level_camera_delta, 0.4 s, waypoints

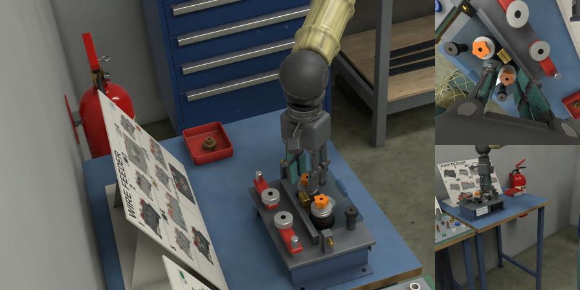R 83 865 1004, 0 100 0, -77 0 64, 36. Camera 1009, -7 61 79, 99 11 0

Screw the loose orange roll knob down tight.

R500501500500394500500
